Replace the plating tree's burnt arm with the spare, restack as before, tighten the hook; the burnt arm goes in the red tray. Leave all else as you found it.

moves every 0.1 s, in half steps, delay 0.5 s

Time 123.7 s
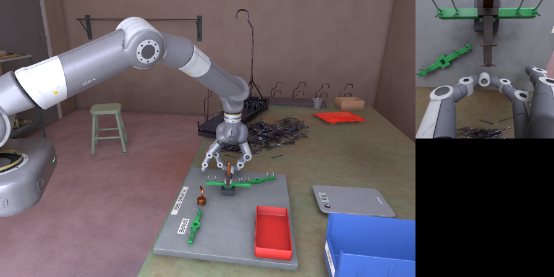C521 R523629519500600500401500516020t500476675i530595676m500520678r470595676e459517458

Rt500496500m500504500
Rt500495500i500513493m500506500r500514492
Ri500520489m500505500r500519489
Rm500504500r500523485
R500496500t500499500i500517489m500501500r500517488
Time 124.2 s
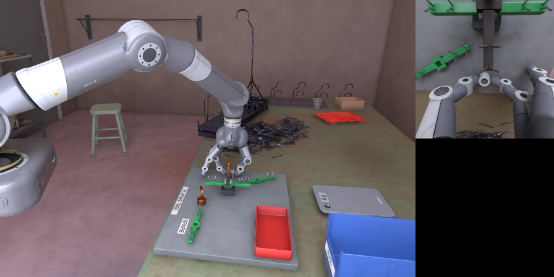C521 R523633519500600501401500516025t500474676i530595676m500522678r470595676e460518458

R500482500i500511492r500511492
R500466500i500508493r500506495
R500448500i500503497
R500434497i500505496
R498426483i500505496
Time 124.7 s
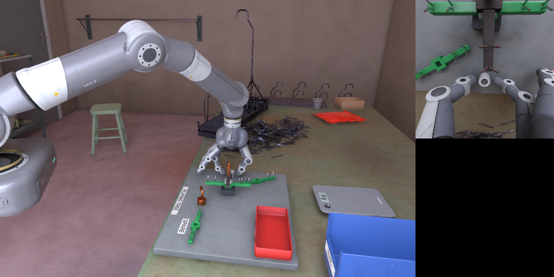C521 R523632519500600501401500516036t500469676i530616664m500528678r470618662e460518458

R496426466499498502500
R492430445499496502500
R489432430500496500500
R489440417498496499500
R487452416499496502500
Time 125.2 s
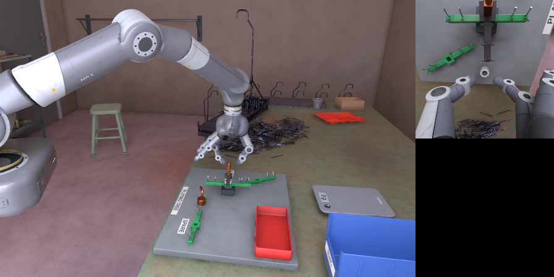C521 R522618518500600501401500516036t500469676i530624658m500528678r470624657e456509455

R489474427499496502500
R491492440499496502500
R495508461
R499516482499498502500
R498516493
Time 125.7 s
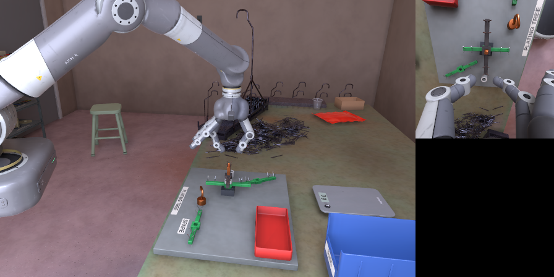C521 R520601499501600501401501512036t500469676i530623658m500528678r470624657e449492441

R500510497
hold
hold
hold
hold
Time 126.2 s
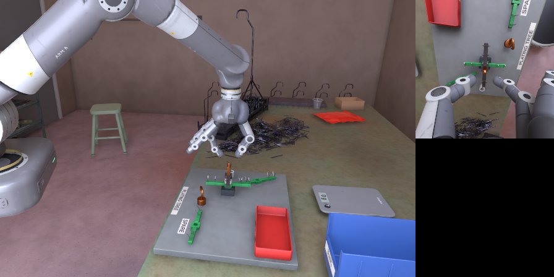C521 R518602490500600500400500509036t500469676i530623658m500528678r470624657e448488435

R500512500
R500526500
R500540500
R498550499
R498554499
R500548500t500504500m500496500
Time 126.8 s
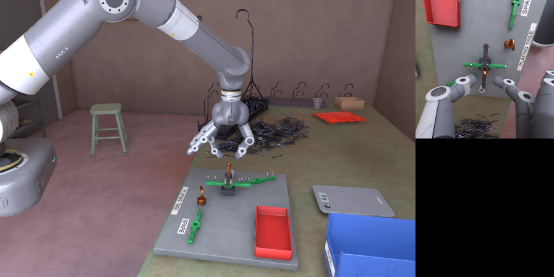C521 R518603489500600500400500510036t500469676i530623658m500528678r470624657e449489436

R499536502m500495500
R499522502t500505500m500495500
Rt500504500m500495500
R500502500t500504500m500495500
Rt500504500m500495500
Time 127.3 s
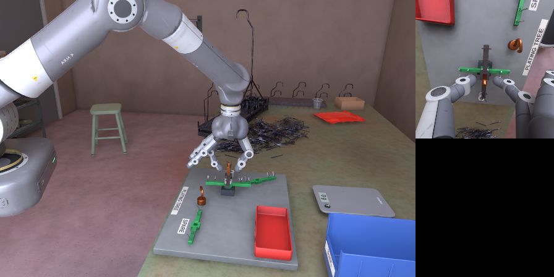C521 R518617489500600500400500510033t500471676i530623658m500526678r470624657e453495437

Rt500504500m500495500
Rt500501500i500501499m500497499
Rt500504499i500499501m500493497r500496504
R500498500t500507497i500495505m500488495r500493506
R500484500i500491507r500493506
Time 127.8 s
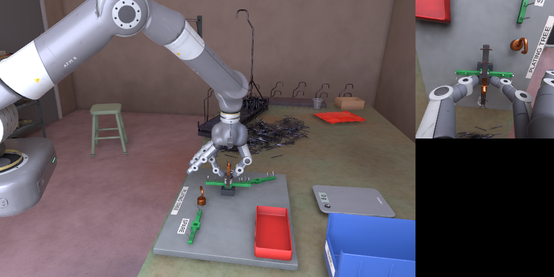C521 R518619490500600500400500510021t500476676i530623658m500520678r470624657e454496437

R500466500t500508497i500492507m500488496r500492506
R500448500i500492506r500492506
R501440498i500492505r500492506
R501444496i500495504r500492505
R504456488497502500500r500492505
R515474468
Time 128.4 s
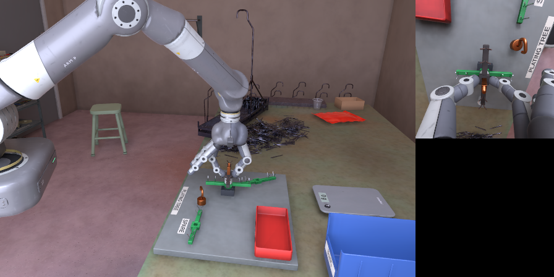C521 R518617490500600500400500510019t500477675i530616664m500519678r470618663e453494437

R525488449496502502500i500503498r500493504
R535502426493502502500
R541514415492502501500
R542522411492504501500r500497501
R543526409492504501500
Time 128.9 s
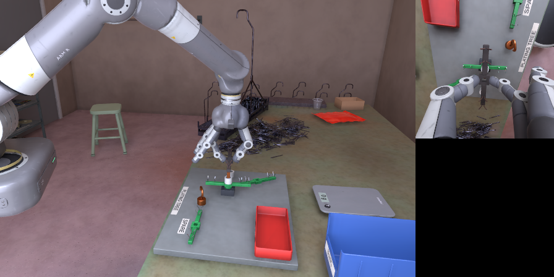C521 R519603488500600499401500510019t500477675i530606672m500519678r470606671e449489435

R542530411492502501500r500497501
R542532411493502499500r500496501
R541534413493504499500
R540534414492504501500
R535532426
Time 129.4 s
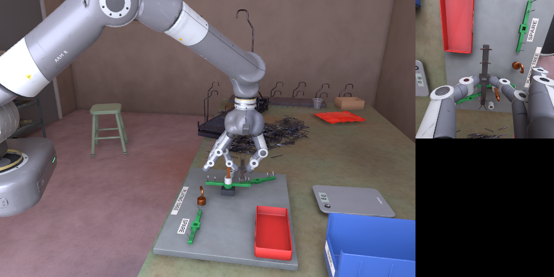C521 R529606466499600493401500513019t500477675i530606672m500519678r470599675e453493428

R529528441496502499500
R519520459496502499500
R511514476496500499500
R507508488
R502504494
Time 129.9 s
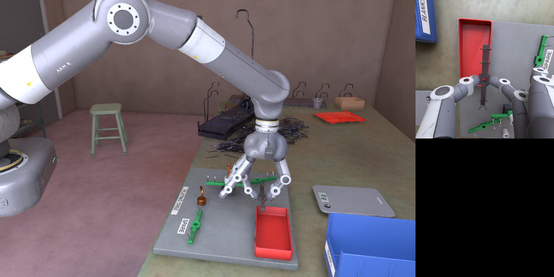C521 R541615442497599486401499515019t500477675i530606672m500519678r470594676e460502422

hold
hold
hold
R500514500
R501528498
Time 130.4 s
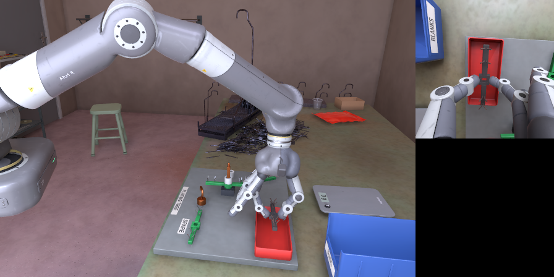C521 R545620434497599483401500516019t500477675i530606672m500519678r470594676e463506421

R500534497
R498530499t500506498i500501499m500491497
R498524499t500502499i500501500m500497499
R500518500t500499500i500501500m500501500
R500508500t500498500m500502500
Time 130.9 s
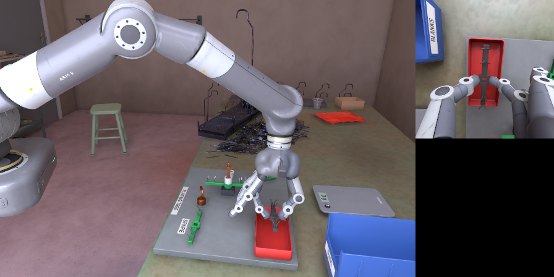C521 R545622433497599483401500516019t500477675i530606672m500519678r470594676e463507421

Rt500497500m500503500
Ri500501499m500503500r500502499
Rt500499500i500508494m500504500r500516492
R500498500t500499500i500510493r500520489
R500482500i500518487
